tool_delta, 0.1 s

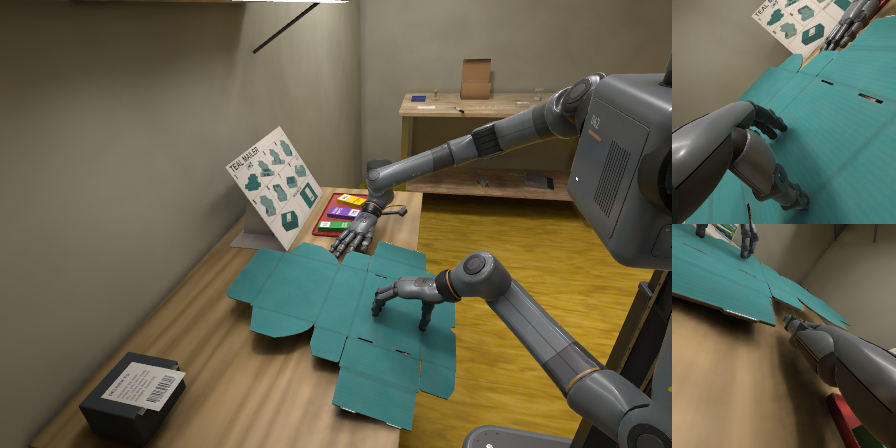R 39 662 970, -20 94 -26, -56 -33 -76, 29, tips 58 103 74, 33 144 96, 6 153 101, -22 144 97. L 121 601 647, -27 96 6, 87 27 -42, 86, tips 16 5 123, 28 -98 125, 6 -98 124, -17 -98 121. Base. Camera 1506, -2 49 87, 100 4 0

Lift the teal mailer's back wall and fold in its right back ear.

R507534513500500500501i500501499m500500500r500500501 L499500502500500500501t502500501i500500500r500499500 B500500500
